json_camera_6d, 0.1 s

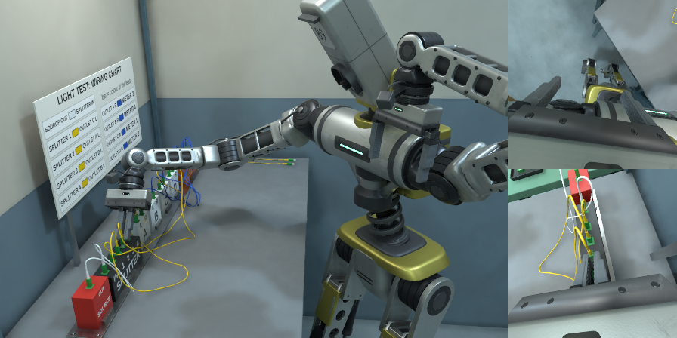R -340 174 1216, -6 95 -30, -99 -2 12, 7. L 268 -11 874, -7 92 39, -50 -37 78, 110. Base. Camera 726, -3 -92 -39
{"right": {"position": [-0.340, 0.174, 1.216], "rotation": [-0.105, -0.307, -0.946, -0.993, -0.024, 0.118], "gripper": 0.007}, "left": {"position": [0.268, -0.011, 0.874], "rotation": [-0.862, 0.142, -0.487, -0.503, -0.370, 0.781], "gripper": 0.110}, "base": [0.000, 0.000, 0.000]}

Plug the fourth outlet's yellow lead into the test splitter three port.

{"right": {"position": [-0.339, 0.188, 1.223], "rotation": [-0.107, -0.301, -0.948, -0.993, -0.022, 0.119], "gripper": 0.000}, "left": {"position": [0.268, -0.011, 0.874], "rotation": [-0.862, 0.143, -0.487, -0.503, -0.370, 0.781], "gripper": 0.110}, "base": [0.000, 0.000, 0.000]}
